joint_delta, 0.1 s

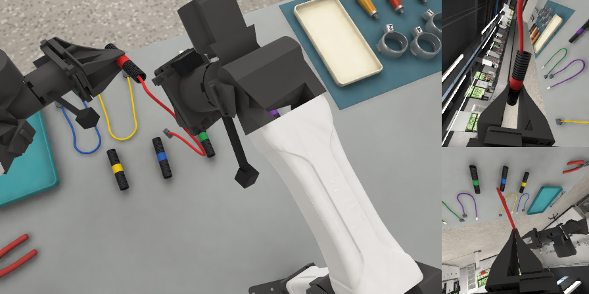R joints 18 3 71 72 69 -6, 374 -140 277, 39 50 -77, -56 80 23, 3. L joints 25 24 93 -19 57 97, 521 -53 261, 53 -84 -12, -23 0 -97, 20. Camera 154 -147 760, 32 -8 -94, -22 -98 1

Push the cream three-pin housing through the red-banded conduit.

R497481515496500500497 L501500500500497500495
